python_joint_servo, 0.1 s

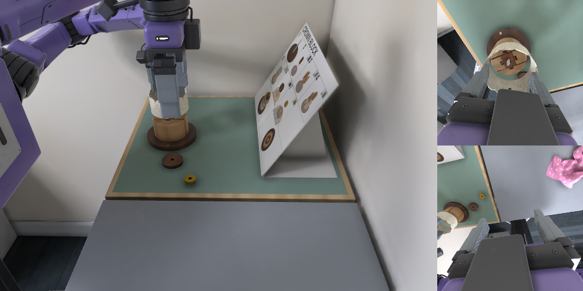R joints 140 1 62 61 104 120 -170, 488 17 343, 0 0 -100, 0 -100 0, 94. L joints 145 87 50 119 -36 -126 134, 401 386 156, 1 0 -100, 84 -54 1, 80. Torso joints 658. Base. Camera 582 -493 614, -4 80 -59, 100 3 -3
right.servo_j([2.445, 0.026, 1.091, 1.073, 1.812, 2.088, -2.967])
right.gripper.move(0.094)
left.servo_j([2.523, 1.523, 0.876, 2.079, -0.632, -2.206, 2.342])
left.gripper.move(0.080)
torso.move(0.658)
base.move(0.000, 0.000, 0.000)

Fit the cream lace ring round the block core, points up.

right.servo_j([2.446, 0.026, 1.091, 1.075, 1.812, 2.087, -2.965])
left.servo_j([2.502, 1.551, 0.852, 2.099, -0.692, -2.170, 2.334])
left.gripper.move(0.083)
